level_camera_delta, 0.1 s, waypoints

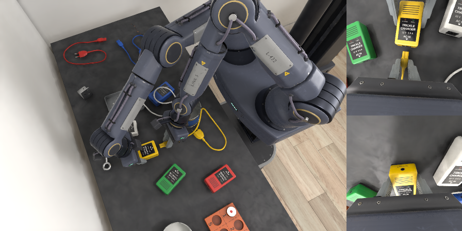R -125 889 257, 32 94 12, -35 0 94, 55. L -24 879 298, -27 93 -26, -41 14 90, 18. Base. Camera 912, 0 91 42, 100 0 0

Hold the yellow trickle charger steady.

R500500500500500499490 L500500500499500499482
